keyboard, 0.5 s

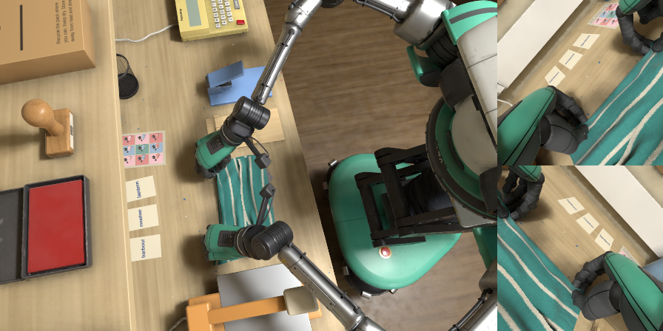R -83 877 312, 0 100 -1, -91 -1 -41, 0, tips 17 43 121, 23 57 124, 6 57 123, -10 42 57, -22 41 52. L -57 877 134, 0 100 0, 99 0 -13, 1, tips 17 -43 121, 21 -58 124, 4 -60 124, -12 -58 122, -28 -60 109. Base. Camera 1651, 0 94 35, 100 0 0

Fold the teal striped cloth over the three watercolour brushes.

R> d27 r38 w4 thumb 0 2 0 index -1 -1 0 middle 0 -1 0 ring 0 0 -1 L> d27 r39 w4 x1 thumb 0 -2 0 index 0 2 0 middle 0 1 1 ring 0 1 0 little 0 1 0
